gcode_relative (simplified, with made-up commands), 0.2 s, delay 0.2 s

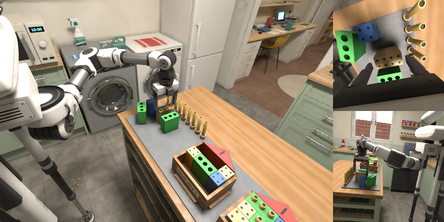R 688 3 111, 0 0 -100, 100 -5 0, 91. Base. Camera 316 -536 606, 45 63 -63, 83 -55 4

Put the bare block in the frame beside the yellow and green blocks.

G91 G1 X0.3 Y-0.4 Z-3.2
